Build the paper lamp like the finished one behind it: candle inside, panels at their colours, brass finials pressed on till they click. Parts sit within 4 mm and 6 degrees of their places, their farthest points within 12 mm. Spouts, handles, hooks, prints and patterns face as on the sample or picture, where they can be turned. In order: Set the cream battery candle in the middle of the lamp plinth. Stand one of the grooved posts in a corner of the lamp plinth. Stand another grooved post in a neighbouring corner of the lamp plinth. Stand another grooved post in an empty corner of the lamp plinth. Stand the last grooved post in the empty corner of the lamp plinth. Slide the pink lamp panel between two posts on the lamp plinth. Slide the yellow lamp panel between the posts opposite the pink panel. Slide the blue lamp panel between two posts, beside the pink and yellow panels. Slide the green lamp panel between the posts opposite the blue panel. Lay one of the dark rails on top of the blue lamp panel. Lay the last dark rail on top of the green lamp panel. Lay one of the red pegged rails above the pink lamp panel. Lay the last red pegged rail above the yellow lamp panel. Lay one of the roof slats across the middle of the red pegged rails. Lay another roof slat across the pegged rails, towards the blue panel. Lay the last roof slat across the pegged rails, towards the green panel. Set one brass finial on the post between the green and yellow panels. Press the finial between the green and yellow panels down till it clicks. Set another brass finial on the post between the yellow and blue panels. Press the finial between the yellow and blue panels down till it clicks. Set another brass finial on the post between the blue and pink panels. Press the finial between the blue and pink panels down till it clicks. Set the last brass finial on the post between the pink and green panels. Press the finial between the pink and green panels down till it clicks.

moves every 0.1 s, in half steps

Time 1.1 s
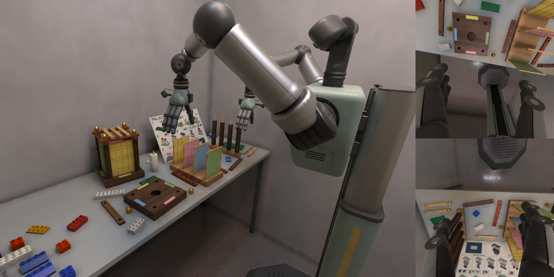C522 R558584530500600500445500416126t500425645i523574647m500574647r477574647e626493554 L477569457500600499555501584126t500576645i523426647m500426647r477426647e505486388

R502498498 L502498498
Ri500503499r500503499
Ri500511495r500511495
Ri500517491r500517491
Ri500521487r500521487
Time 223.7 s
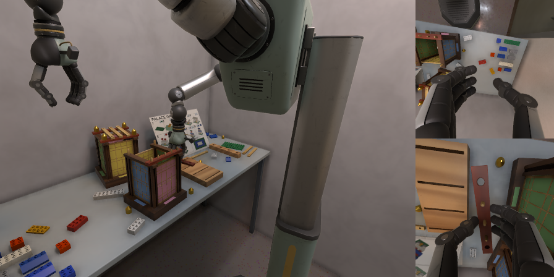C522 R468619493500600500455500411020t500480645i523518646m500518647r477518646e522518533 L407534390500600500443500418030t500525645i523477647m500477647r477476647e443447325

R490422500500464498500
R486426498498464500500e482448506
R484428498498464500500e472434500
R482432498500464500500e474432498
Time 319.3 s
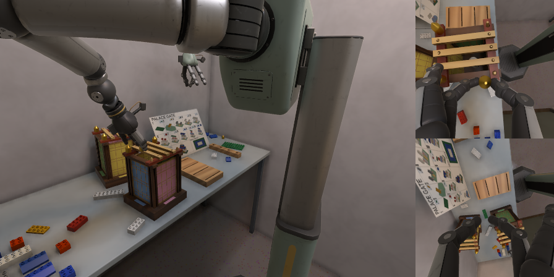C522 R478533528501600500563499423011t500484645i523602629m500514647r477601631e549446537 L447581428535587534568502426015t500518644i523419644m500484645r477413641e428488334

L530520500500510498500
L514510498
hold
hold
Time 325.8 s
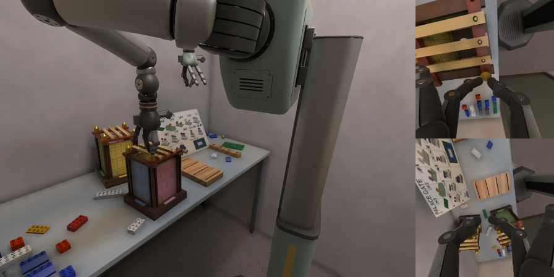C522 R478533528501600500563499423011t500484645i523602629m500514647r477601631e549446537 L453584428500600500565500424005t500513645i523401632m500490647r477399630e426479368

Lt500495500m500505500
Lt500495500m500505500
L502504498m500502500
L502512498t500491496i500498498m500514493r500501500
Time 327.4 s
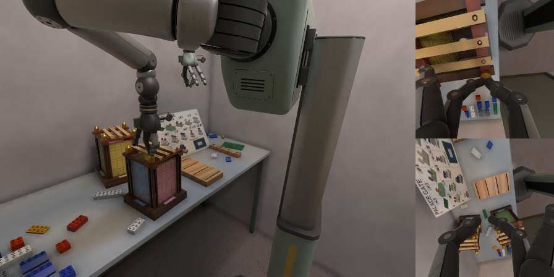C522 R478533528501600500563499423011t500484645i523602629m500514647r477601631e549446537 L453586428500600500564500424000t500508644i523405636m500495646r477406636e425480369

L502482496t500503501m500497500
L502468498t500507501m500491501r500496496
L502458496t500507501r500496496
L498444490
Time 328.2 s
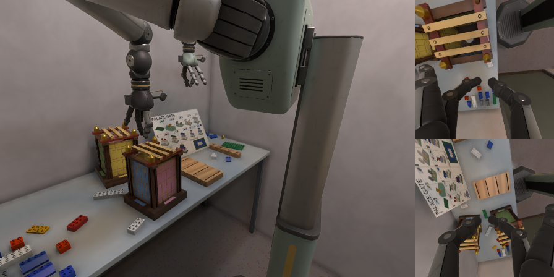C522 R478533528501600500563499423011t500484645i523602629m500514647r477601631e549446537 L448564424500600500564500424011t500515645i523406636m500486647r477398630e428464358

L444426446e521452426
L436430442e527452428
L432436438e530460432
L430440438e528470438
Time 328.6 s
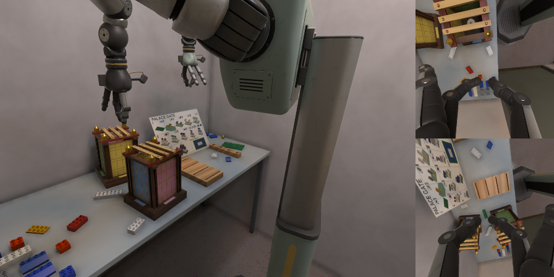C522 R478533528501600500563499423011t500484645i523602629m500514647r477601631e549446537 L434549412500600500564500424011t500515645i523405636m500486647r477398629e434453341

L430444436e530468448
L428446437e530470456
L428448437e524482462
L436456442e516492472
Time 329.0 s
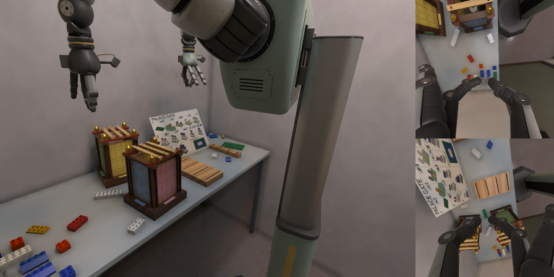C522 R478533528501600500563499423011t500484645i523602629m500514647r477601631e549446537 L418538398500600500564500424011t500515645i523405636m500486647r477397629e440448329

L446464450e510494482
L462480464e504498492
L474492476
L488498488
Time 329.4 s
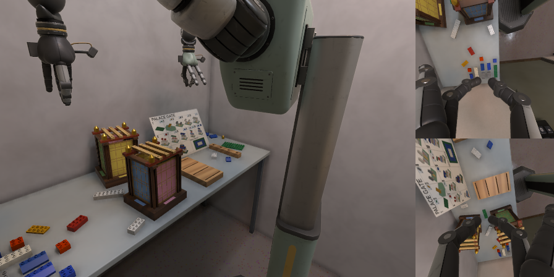C522 R478533528501600500563499423011t500484645i523602629m500514647r477601631e549446537 L408533390500600500564500424011t500515645i523405636m500486647r477397629e442448325

hold
hold
hold
hold
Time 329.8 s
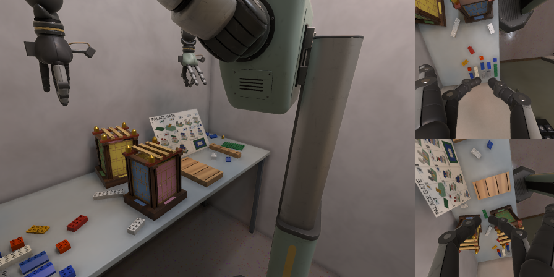C522 R478533528501600500563499423011t500484645i523602629m500514647r477601631e549446537 L407533390500600500565500424011t500515645i523405636m500486647r477397629e442448325

hold
B497495505
B493487514
B488476524
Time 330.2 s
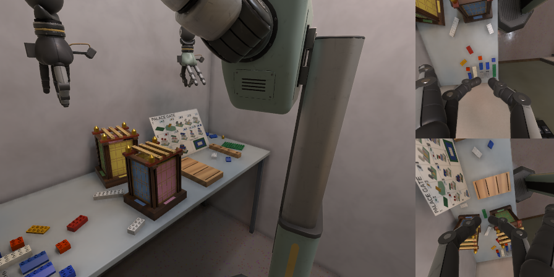C522 R477533527501600500565499424011t500484645i523602629m500514647r477601631e549446539 L410533387501600500567500425011t500515645i523405636m500486647r477397629e446448325

B484467533
B480459541
B477452549
B475447554
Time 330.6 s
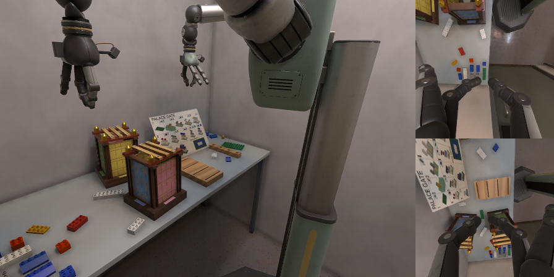C522 R479533530501600500575499434011t500484645i523602629m500514647r477601631e548446549 L431532382500600500576500435011t500515645i523405636m500486647r477397629e470448324

B474442559
B473440561
B472439562
B472439562
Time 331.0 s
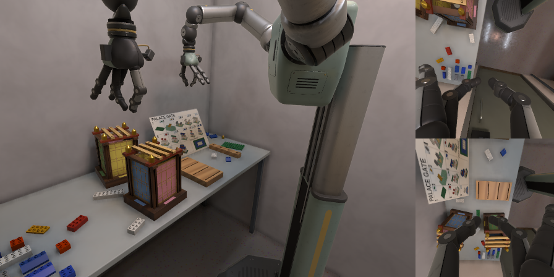C522 R478533532501600500586499449011t500484645i523602629m500514647r477601631e543446563 L458533378500600500587500450011t500515645i523405636m500486647r477397629e508448329

B474442559
B475446556
B477452550
B480458542
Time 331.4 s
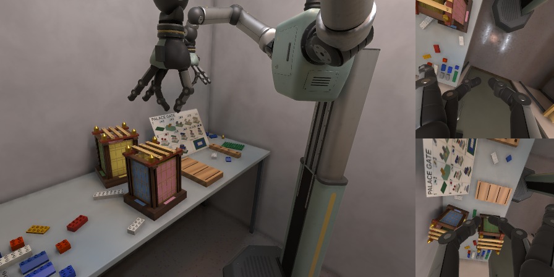C522 R478533535501600500593499463011t500484645i523602629m500514647r477601631e536446576 L483532380500600500593500464011t500515645i523405636m500486647r477397629e541448338

B484465535
B488475527
B492485517
B496494506
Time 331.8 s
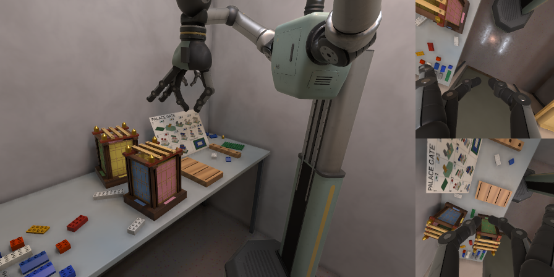C522 R477533536501600500595499470011t500484645i523602629m500514647r477601631e531446581 L493532382500600500596500471011t500515645i523405636m500486647r477397629e557448346

hold
hold
hold
hold
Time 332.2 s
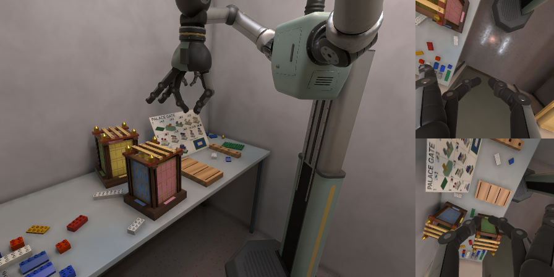C522 R477533534501600500595499470011t500484645i523602629m500514647r477601631e532446582 L493533380500600500596500471011t500515645i523405636m500486647r477397629e557448346

hold
R510504516t500499500m500502500
R516512528502500500500t500495500m500505500
R522526544504502498500t500492500m500508500
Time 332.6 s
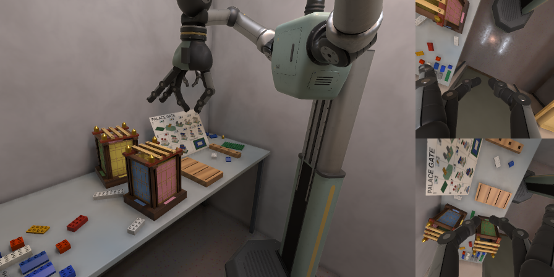C522 R479535539501600501595499469016t500482645i523602629m500517647r477601631e533447584 L493533381500600500596500471011t500515645i523405636m500486647r477397629e557448346

R528540558506504498500t500489500m500510500
R534552570508504498500t500489500m500511500
R539558578508502498500
R541562580510504498500m500504500e524532536
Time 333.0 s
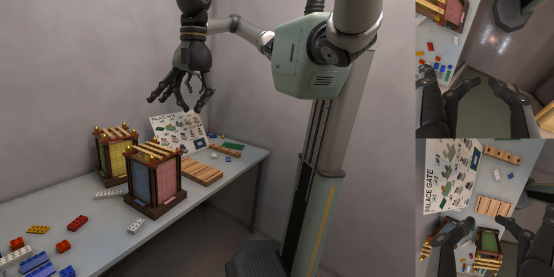C522 R486547554503600506594499467038t500471645i523602629m500528647r477601631e538454593 L493533381500600500596500471011t500515645i523405636m500486647r477397629e557448346

R541564580510504498500
R541562578510504496500
R541562578512504496500
R539562578512506496500
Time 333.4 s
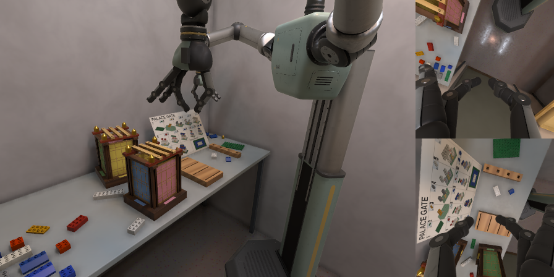C522 R495561572506599514593499464040t500470645i523602629m500528647r477601631e544462601 L493533381500600500596500471011t500515645i523405636m500486647r477397629e557448346

R539562576512506496500
R539562576512504496500
R539562578512504496500
R541562578512506496500
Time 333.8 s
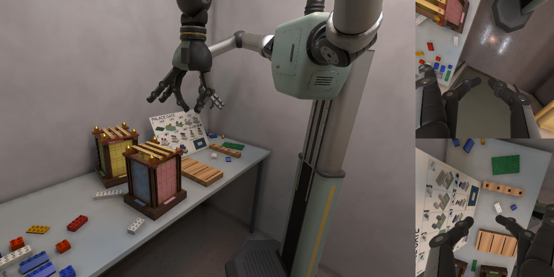C522 R503575589511597522592499460040t500470645i523602629m500528647r477601631e550473606 L493533381500600500596500471011t500515645i523405636m500486647r477397629e557448346

R539562576512506496500
R539564576514506496500e520552516
R539564576514504496500e520554514
R539564576512504496500e518546512
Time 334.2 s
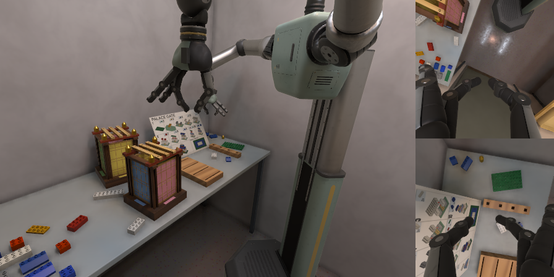C522 R511590606515594530590499457040t500470645i523602629m500528647r477601631e556484610 L493533381500600500596500471011t500515645i523405636m500486647r477397629e557448346

R537562576512506496500e514536506 Le496502502
R539562576512506496500e508532504 Le496500502
R539564576512504496500e506528500
R539566576512504496500e496528496
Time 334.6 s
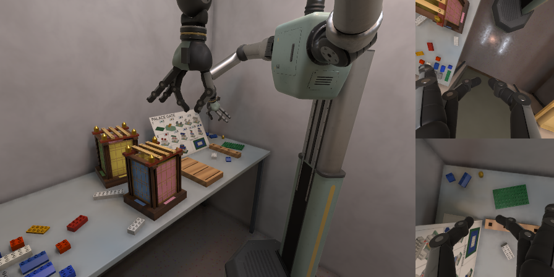C522 R519604623520591537588500453040t500470645i523602629m500528647r477601631e558491611 L493533381500600500596500471011t500515645i523405636m500486647r477397629e557448346

R539564574510506496500e490528494
R539564574510504496500e486530492
R539566574510504496500e482534490
R541566574510504496500e476538486
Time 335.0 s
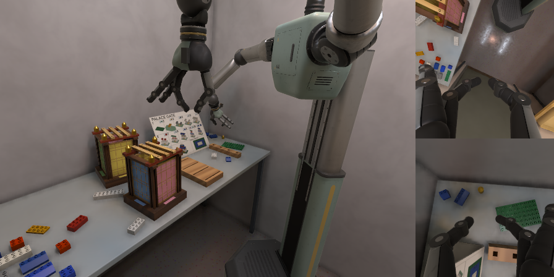C522 R526617638525587542587500450040t500470645i523602629m500528647r477601631e556498610 L493533381500600500596500471011t500515645i523405636m500486647r477397629e557448346

R539564574510504496500e472542482
R539566572508504496500
R539566572508504496500
R534560566508504496500e482568470
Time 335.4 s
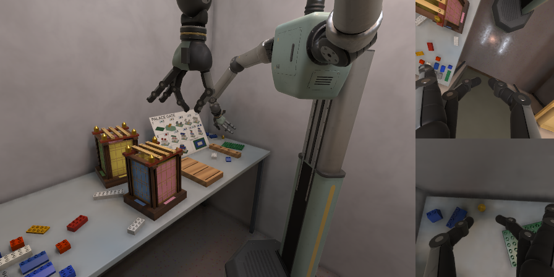C522 R535633656530583547585500447040t500470645i523602629m500528647r477601631e549509605 L493533381500600500596500471011t500515645i523405636m500486647r477397629e557448346

R532554556506502498500e486572470
R528544542504502498500
R516528526
R508512510502500500500
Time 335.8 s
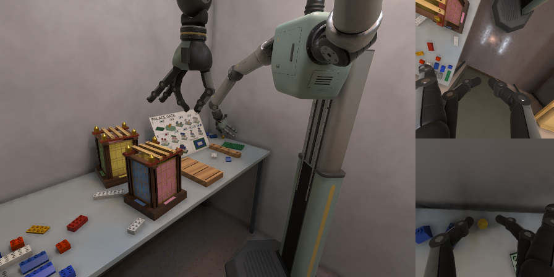C522 R539642664532581549584500446040t500470645i523602629m500528647r477601631e547522599 L493533381500600500596500471011t500515645i523405636m500486647r477397629e557448346

hold
R502498498
hold
R500498498
R496504498
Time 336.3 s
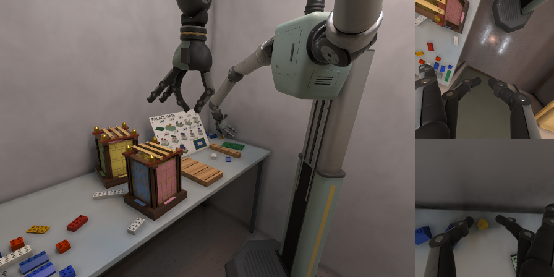C522 R539643664532581549584500446040t500470645i523602629m500528647r477601631e547523598 L493533381500600500596500471011t500515645i523405636m500486647r477397629e557448346

R492512496
R492524494
R496530494t500502500m500498500r500501499
R500530496t500504499m500495499
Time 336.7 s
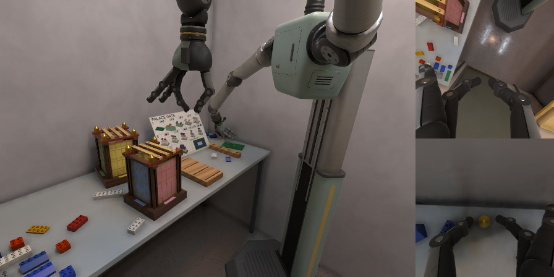C522 R537648664532581549584500446039t500471645i523602629m500527647r477601631e545530593 L493533381500600500596500471011t500515645i523405636m500486647r477397629e557448346

R502522498t500510497i500496503m500486496r500499501
R504510498t500502500i500501500m500498500r500502498
Rm500503501r500503497
Rt500497501
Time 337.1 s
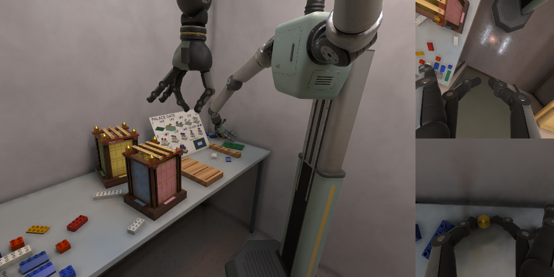C522 R537651664532581549584500446031t500474645i523602630m500523646r477600631e545536589 L493533381500600500596500471011t500515645i523405636m500486647r477397629e557448346

Rt500501501m500500501
Rt500504500m500496500
Rt500505500
Rt500505500m500495500
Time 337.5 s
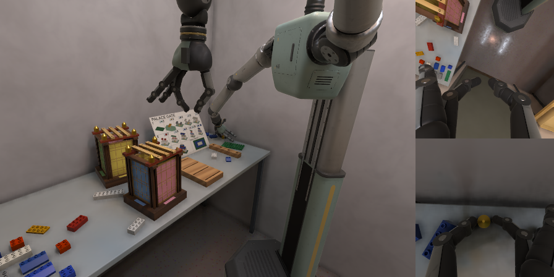C522 R537651664532581549584500446026t500477645i523602629m500521646r477600631e545535589 L493533381500600500596500471011t500515645i523405636m500486647r477397629e557448346

Rt500505500m500496500
Rt500505500m500496500
Rt500505500m500495500
Rt500506498i500499501m500492497r500502498
R502498498t500517493i500496504m500474488r500499500
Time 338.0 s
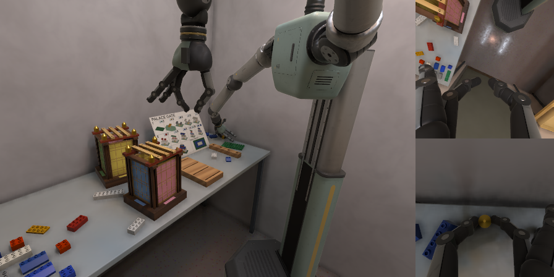C522 R537651664531581549584500446019t500481645i523602629m500518647r477600632e545535589 L493533381500600500596500471011t500515645i523405636m500486647r477397629e557448346

Rt500527486i500494505m500461476r500496503
R502496498t500521490i500494505m500470484r500494505
R502488498t500514494i500494505m500479491r500494504
R500478500t500515494i500494505m500476489r500495503
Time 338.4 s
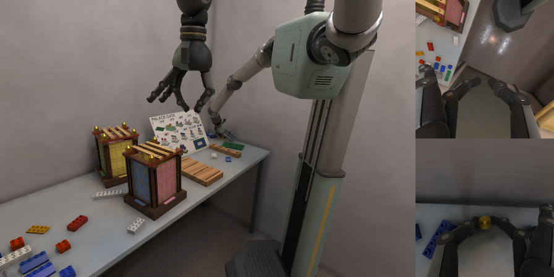C522 R537650663532581549584500446015t500483644i523596635m500516646r477592638e545534590 L493533381500600500596500471011t500515645i523405636m500486647r477397629e557448346

R500468500t500514494i500493505m500477489r500496503
R502464498t500512495i500494504m500480491r500494504
R502466498t500514495m500477490r500495503
R502472498t500517493i500496502m500473487r500499501
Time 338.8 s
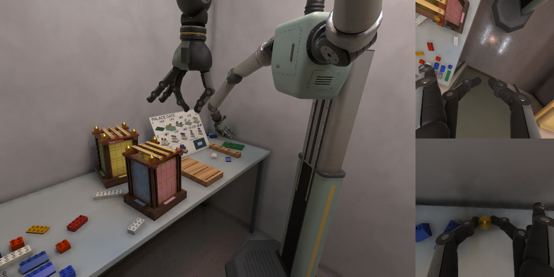C522 R537644664532581549584500446016t500482644i523589640m500516646r477586642e546525596 L493533381500600500596500471011t500515645i523405636m500486647r477397629e557448346

R502482498t500520491i500496502m500469484r500500499
Rt500523489i500496502m500465480r500499500
Rt500526487i500495503m500462477
Rt500528485i500495502m500459473r500496502
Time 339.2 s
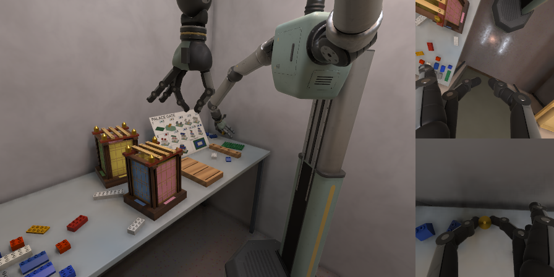C522 R537642664532581549584500446015t500483644i523584642m500516646r477585642e546523598 L493533381500600500596500471011t500515645i523405636m500486647r477397629e557448346

Ri500496502r500495502
hold
R502496498i500497501r500496502
hold
hold
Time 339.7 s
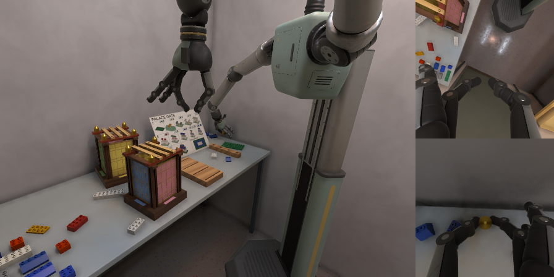C522 R537642664532581549584500446014t500484643i523578645m500516646r477579645e546523598 L493533381500600500596500471011t500515645i523405636m500486647r477397629e557448346

R496488484500496502500
R492478468500492502500
R486470446500486500500
R481468426500478500500
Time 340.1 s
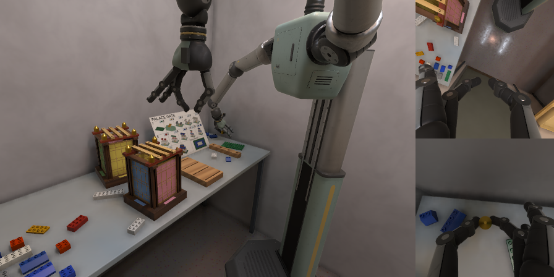C522 R534638655527581552588500453014t500484643i523577645m500516646r477578645e548516602 L493533381500600500596500471011t500515645i523405636m500486647r477397629e557448346

R475464408500472500500
R473462400500470500500
R471464396500466500500
R473464398500464500500
